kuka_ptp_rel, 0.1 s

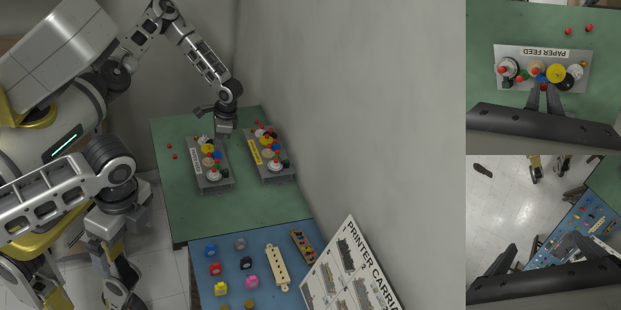R joints 133 37 -102 102 -54 97 -117, 379 -139 436, 0 0 -100, 0 100 0, 110. L joints 51 104 -84 111 93 -63 38, 223 480 100, -13 -9 -99, -54 84 0, 14. Torso joints 479. Base. Camera 733 -484 1129, -30 64 -70, 88 47 5

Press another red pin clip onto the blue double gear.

R: PTP_REL {A1 -0.02, A2 -0.06, A3 -0.01, A4 -0.06, A5 0.00, A6 0.00, A7 -0.01}
L: PTP_REL {A1 0.00, A2 -0.04, A3 0.00, A4 -0.07, A5 0.02, A6 -0.01, A7 -0.04}
L: GRIP(0.0)
